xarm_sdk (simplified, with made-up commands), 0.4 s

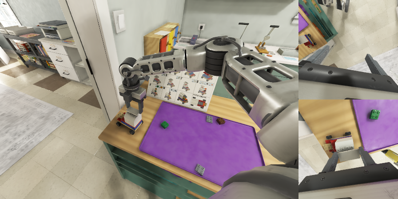R 500 -126 154, -1 0 -100, -81 -59 1, 63. L 359 291 422, 0 0 -100, 0 100 0, 110. Base. Head -24 42. Camera 117 -33 561, 68 -30 -67, -41 -91 0
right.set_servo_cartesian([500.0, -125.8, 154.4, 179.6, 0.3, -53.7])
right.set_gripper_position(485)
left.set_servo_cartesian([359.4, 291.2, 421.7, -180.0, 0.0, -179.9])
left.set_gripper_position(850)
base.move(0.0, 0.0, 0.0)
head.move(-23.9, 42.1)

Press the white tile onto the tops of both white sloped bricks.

right.set_servo_cartesian([511.8, -120.7, 139.8, 179.9, -0.1, -56.7])
right.set_gripper_position(407)
left.set_servo_cartesian([359.1, 290.9, 422.1, -180.0, 0.0, -179.9])
base.move(0.1, 0.0, 0.0)
